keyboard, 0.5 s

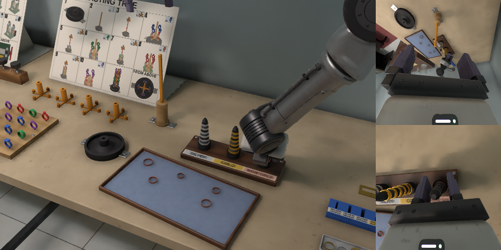R 191 616 771, 23 78 59, 93 0 -36, 36. L -98 350 1042, 10 96 -25, 92 0 38, 94. Base. Camera 670, 0 57 82, 100 0 0

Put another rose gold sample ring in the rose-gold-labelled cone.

R> a15 r3 s28 x1
